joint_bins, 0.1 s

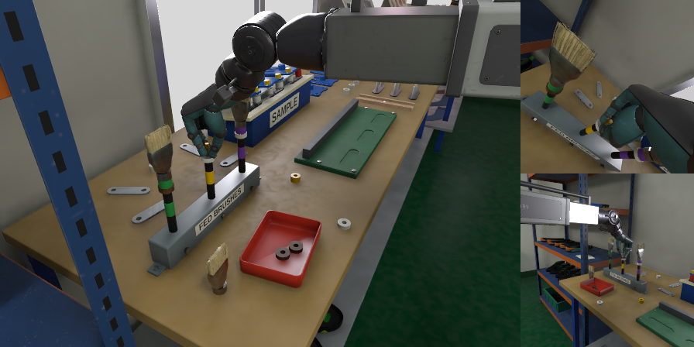R joints -6 86 122 -7 -50 7, 757 64 159, 0 -5 -100, 100 0 0, 0, tips 13 39 122, 21 53 120, 4 52 121, -9 32 79, -18 32 70. Torso joints 702. Camera 382 533 480, 42 -74 -53, -87 -49 0

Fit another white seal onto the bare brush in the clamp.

128 130 127 128 126 128 0 128 128 128 128 128 128 128 128 128 128 128 128 128 128 128 128
